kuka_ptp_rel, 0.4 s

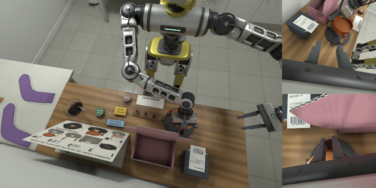R joints 73 -9 -88 67 -138 75 71, 528 137 109, 54 10 -84, 18 -98 0, 16. L joints 43 78 -40 82 -47 77 -77, 454 374 229, 26 -77 -59, -95 -32 0, 38. Torso joints 452. Base. Camera 675 0 889, -38 -14 -91, -21 98 -6

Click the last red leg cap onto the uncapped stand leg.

R: PTP_REL {A1 -1.80, A2 -0.73, A3 -1.26, A4 -2.48, A5 -1.11, A6 -2.34, A7 -0.03}
R: GRIP(0.0)
L: PTP_REL {A1 0.34, A2 -0.58, A3 -0.06, A4 -0.71, A5 -0.39, A6 0.43, A7 0.04}
